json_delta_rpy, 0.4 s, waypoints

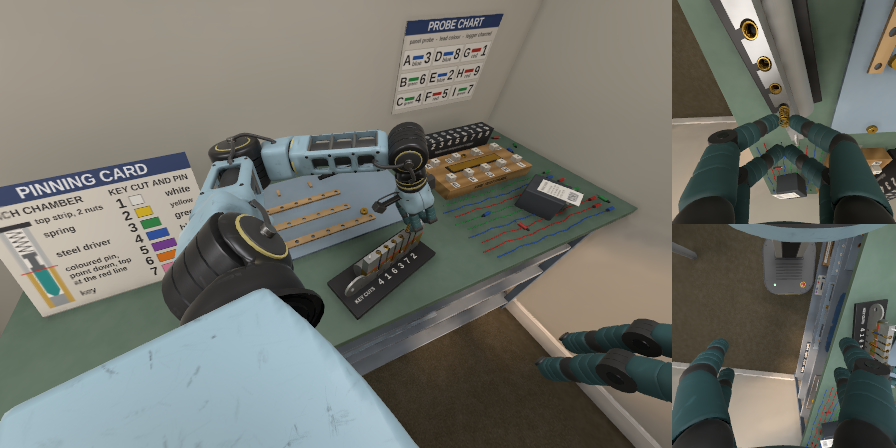R 282 -43 365, 0 0 -100, 0 100 0, 112, tips 19 -66 131, 19 66 131, -19 66 131, -19 -66 131. L 471 321 150, 34 -7 -94, 21 98 0, 8, tips 18 12 130, 19 -12 130, -19 -6 129, -19 7 129. Base. Head 59 47. Camera 94 70 579, 35 58 -73, 86 -51 0

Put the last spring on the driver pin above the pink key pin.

{"right": {"position": {"x": -0.1, "y": 0.0, "z": 0.0}}, "left": {"position": {"x": 0.0, "y": 0.5, "z": -11.6}, "grip": 0.00, "thumb": {"thumb_x": 0.0, "thumb_y": -4.3, "thumb_z": -1.8}, "index": {"index_x": 0.0, "index_y": 6.4, "index_z": -2.4}, "middle": {"middle_x": 0.0, "middle_y": 1.9, "middle_z": -1.5}, "ring": {"ring_x": 0.0, "ring_y": -3.0, "ring_z": -1.1}}, "base": {"forward": 0.2, "left": -0.1, "turn_left": 0.0}}
